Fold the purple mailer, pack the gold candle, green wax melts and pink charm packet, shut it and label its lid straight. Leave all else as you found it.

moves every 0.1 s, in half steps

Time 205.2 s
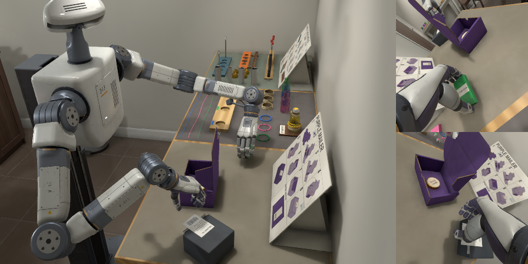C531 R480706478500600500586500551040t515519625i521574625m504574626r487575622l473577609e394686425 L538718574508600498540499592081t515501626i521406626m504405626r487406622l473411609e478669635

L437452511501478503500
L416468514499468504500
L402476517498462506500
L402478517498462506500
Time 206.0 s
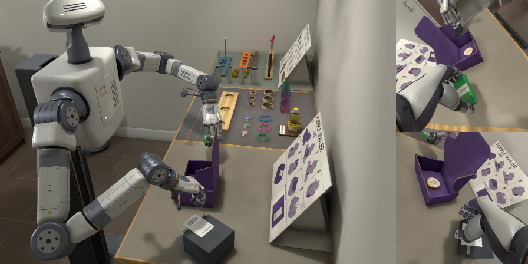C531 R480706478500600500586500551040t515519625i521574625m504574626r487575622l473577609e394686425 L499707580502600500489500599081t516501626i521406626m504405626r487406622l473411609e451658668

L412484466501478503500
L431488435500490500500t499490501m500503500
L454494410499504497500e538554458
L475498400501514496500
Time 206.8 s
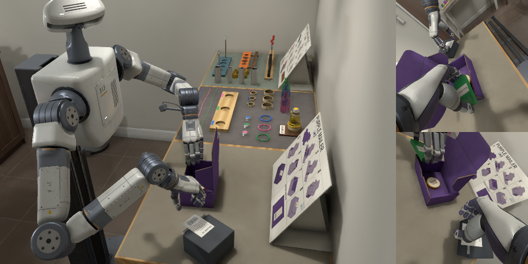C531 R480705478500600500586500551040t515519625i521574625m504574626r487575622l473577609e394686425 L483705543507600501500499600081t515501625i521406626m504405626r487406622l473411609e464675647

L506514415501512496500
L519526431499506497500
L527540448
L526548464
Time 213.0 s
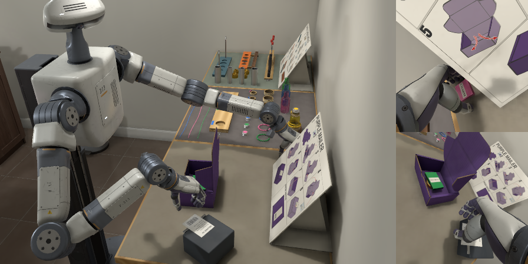C531 R480706478500600500586500551040t515519625i521574625m504574626r487575622l473577609e394686425 L588729568502600508405500532071t515497625i521410626m504411626r487410622l473416611e489668603

Lt500491500i500510500m500512500r500512500l499507499
Lt500490500i500511500m500512500r500512500
L500500500t500489500i500512500m500512500r500512500l500507499
Lt500490500i500512500m500510500r500510500l500504500
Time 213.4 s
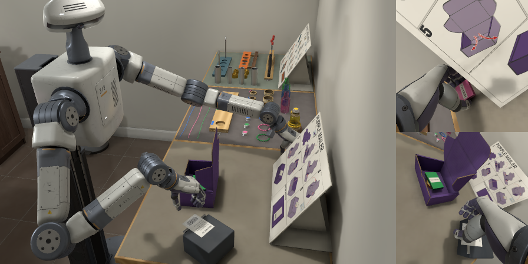C531 R480706478500600500586500551040t515519625i521574625m504574626r487575622l473577609e394686425 L588729568502600508405500532046t515486625i521424626m504425625r487425622l473424609e489668603

Lt500490500i500506500m500505500r500505500l500505500
Lt500500499i500501500m500501500r500505500l500503500
Lt500494499i500502499m500501499r500501500
Lt501489498i500505499m500502499r500502499
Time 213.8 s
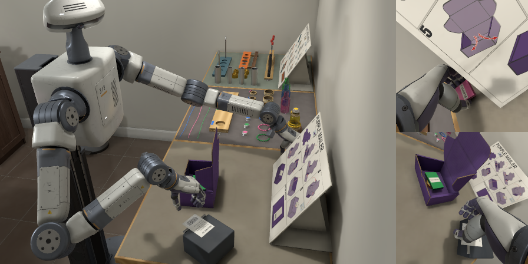C531 R480706478500600500586500551040t515519625i521574625m504574626r487575622l473577609e394686425 L588729568502600508405500532045t515486624i521426626m504426625r487428622l473428609e489668603

Lt500486498i500506499m500503499r500502499
hold
Lt500486498i500508499m500505499r500501500l500503500
hold
hold
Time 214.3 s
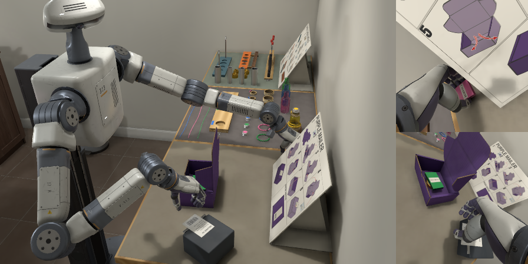C531 R480706478500600500586500551040t515519625i521574625m504574626r487575622l473577609e394686425 L588729568502600508405500532043t515484624i521426626m504427625r487428622l473431609e489668603

L494476506
L485452512e498496549
L477438516500502500500e492496562
L464442514499506502500
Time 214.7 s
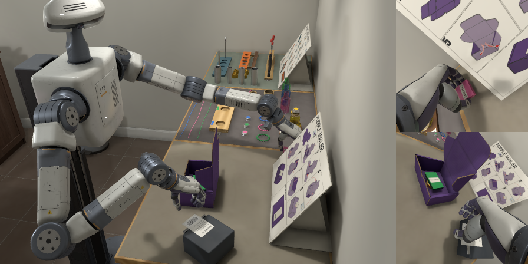C531 R480706478500600500586500551040t515519625i521574625m504574626r487575622l473577609e394686425 L585721570503600508406500533043t515484624i521426626m504427625r487428622l473431609e488668612

L440454515499516502500
L416470514498524503500
L402484514498528503500
L397488513498530503500
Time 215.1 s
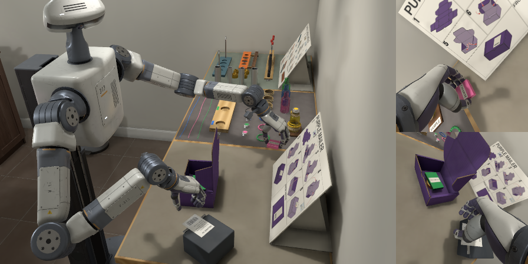C531 R480706478500600500586500551040t515519625i521574625m504574626r487575622l473577609e394686425 L566713574503600507413499549043t515484624i521426626m504427625r487428622l473431609e480671629

L396490512498530503500
L397490511498530503500
L397490511498532503500e451486573
L397490513498532503500
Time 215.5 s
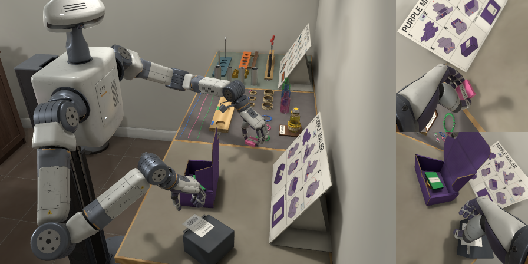C531 R480706478500600500586500551040t515519625i521574625m504574626r487575622l473577609e394686425 L545711576503600505426499567043t515484624i521426626m504427625r487428622l473431609e469671646

L400490513497530505500
L399490512497530505500t499486499r501502499
L397490511498530503500
L399490512498530503500
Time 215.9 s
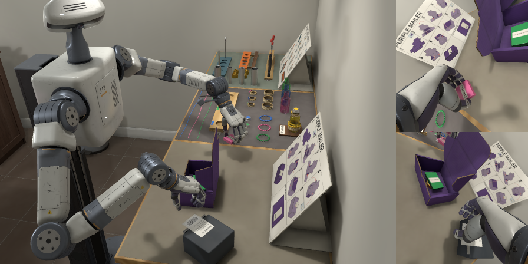C531 R480706478500600500586500551040t515519625i521574625m504574626r487575622l473577609e394686425 L523709579502600504442498581043t515485625i521427626m504427625r488428621l473431609e458666659

L399488512498530503500
L399490512498530503500
L399490507498532503500t500486498r500501500
L400490498496532502500
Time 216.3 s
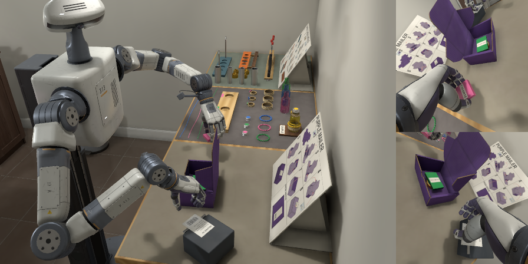C531 R480706478500600500586500551040t515519625i521574625m504574626r487575622l473577609e394686425 L501706581501600502462498593043t515485625i521427626m504427625r488428621l473431609e448656670

L410490473497532501500
L426494446498532499500
L448496420498528499500
L471498406499524497500
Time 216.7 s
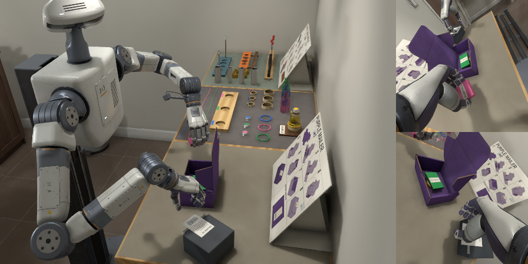C531 R480705478500600500586500551040t515519625i521574625m504574626r487575622l473577609e394686425 L486705569503600501483500599043t515485625i521427626m504427625r488427621l473431609e449659669

L483500400501520496500
L484500398501520496500
L484500398501518496500
L488500399502518494500
